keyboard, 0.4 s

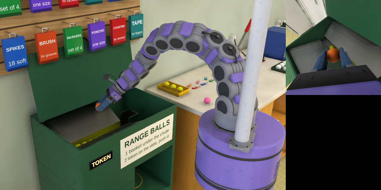R -211 761 1498, -73 67 -13, -17 1 99, 40. Base. Camera 1850, 1 42 91, 100 -1 0

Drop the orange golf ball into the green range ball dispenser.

> a22 f16 s13 q2 x12
